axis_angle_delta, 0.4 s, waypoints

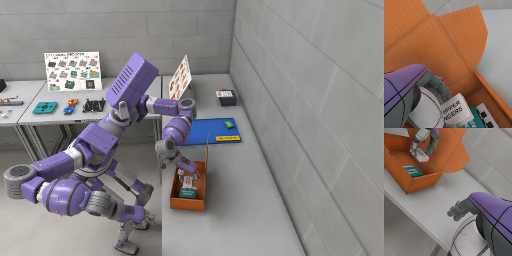R 349 -402 153, 0 0 -100, 87 50 0, 96, tips 15 -12 123, 24 106 124, 6 106 126, -10 40 66. L 479 -110 118, 0 -1 -100, -99 -16 0, 37, tips 15 -18 124, 24 -70 125, 6 -70 125, -10 -43 55. Base. Camera 700 -898 1093, -20 76 -62, 97 26 0

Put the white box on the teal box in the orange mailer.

right position: 0.0 0.0 0.1; thumb: 0.0 0.0 0.0; index: 0.0 -0.1 0.0; middle: 0.0 0.0 0.0; ring: 0.0 0.0 0.1
left position: 0.0 0.0 -3.3; gripper: 2.2; thumb: 0.2 -1.9 -0.4; index: -0.1 0.9 -0.2; middle: 0.0 0.8 -0.2; ring: 0.0 0.1 0.1
base: 0.0 0.0 0.0
